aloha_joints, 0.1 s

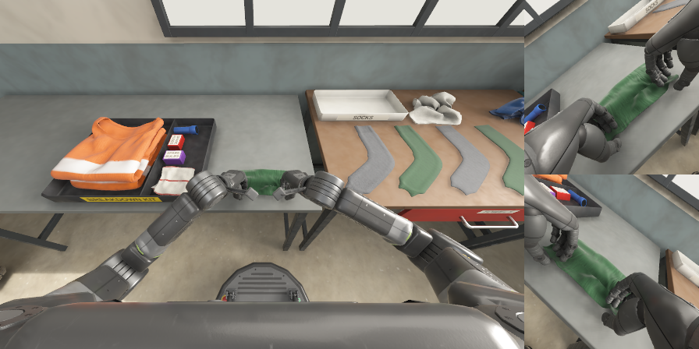R joints 32 37 -54 126 20 -80 55, 392 -84 19, -1 13 -99, 98 21 2, 16, tips 15 31 125, 21 62 125, 4 63 125, -13 63 122, -28 64 110. L joints 20 24 -40 126 13 -87 41, 392 72 19, -1 -11 -99, -98 20 -2, 17, tips 15 -31 124, 21 -62 125, 4 -63 125, -13 -63 121, -28 -64 109. Torso joints 283. Base. Head 0 52. Camera 89 0 562, 58 0 -82, 0 -100 0
[0.356, 0.426, -0.702, 2.195, 0.234, -1.512, 0.710, 0.17, 0.015, -0.031, 0.124, 0.021, -0.062, 0.125, 0.004, -0.063, 0.125, -0.013, -0.063, 0.121, -0.028, -0.064, 0.109, 0.552, 0.643, -0.936, 2.207, 0.356, -1.393, 0.961, 0.17, 0.015, 0.031, 0.125, 0.021, 0.062, 0.125, 0.004, 0.063, 0.125, -0.013, 0.063, 0.122, -0.028, 0.064, 0.110, 0.283, 0.000, 0.000, 0.000, 0.002, 0.908]

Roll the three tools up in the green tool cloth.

[0.347, 0.426, -0.703, 2.214, 0.240, -1.537, 0.717, 0.17, 0.015, -0.031, 0.124, 0.021, -0.062, 0.126, 0.004, -0.063, 0.125, -0.013, -0.063, 0.121, -0.028, -0.064, 0.109, 0.546, 0.644, -0.938, 2.223, 0.362, -1.415, 0.967, 0.17, 0.015, 0.031, 0.125, 0.021, 0.063, 0.125, 0.004, 0.063, 0.126, -0.013, 0.063, 0.121, -0.027, 0.064, 0.110, 0.283, 0.000, 0.000, 0.000, 0.001, 0.908]
